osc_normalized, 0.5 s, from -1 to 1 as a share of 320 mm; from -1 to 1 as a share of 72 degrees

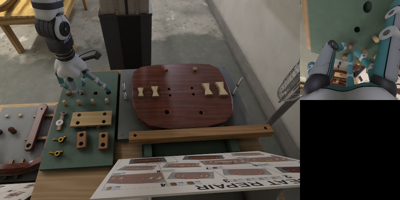R 462 -168 897, 0 0 -100, 85 -53 0, 22, tips 0 -19 147, 111 -36 131, 11 16 146, -11 16 147, -113 -37 129. Base. Camera 958 70 1435, -61 4 -79, 6 100 1

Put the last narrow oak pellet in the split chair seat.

[0.001, 0.004, -0.063, 0.006, -0.002, 0.000, 0.71, 0.000, 0.000, 0.000, 0.000, 0.000, 0.000, 0.000, 0.000, 0.000, 0.000, 0.000, 0.000, 0.000, 0.000, 0.000, 0.000, 0.000, 0.000]
